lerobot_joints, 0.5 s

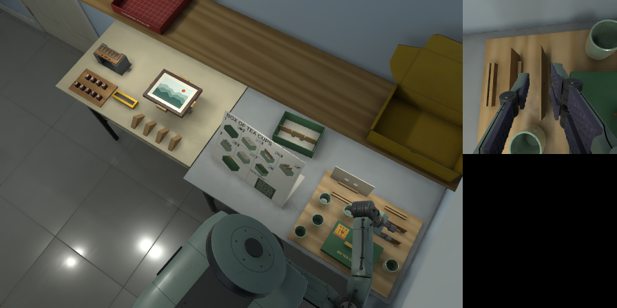R joints 93 106 -82 123 73 -92 -63, 625 -319 128, 23 -53 -82, -97 -13 -19, 26. Torso joints 610. Base. Camera 39 -130 1763, 25 30 -92, 65 -76 -7
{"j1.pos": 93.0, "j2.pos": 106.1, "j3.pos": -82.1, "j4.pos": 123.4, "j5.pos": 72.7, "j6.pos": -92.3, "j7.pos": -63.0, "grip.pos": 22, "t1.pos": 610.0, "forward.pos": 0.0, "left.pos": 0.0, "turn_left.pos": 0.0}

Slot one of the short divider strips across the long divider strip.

{"j1.pos": 86.6, "j2.pos": 106.2, "j3.pos": -90.3, "j4.pos": 114.9, "j5.pos": 72.6, "j6.pos": -93.7, "j7.pos": -68.7, "grip.pos": 13, "t1.pos": 609.3, "forward.pos": -0.1, "left.pos": 0.0, "turn_left.pos": 0.0}
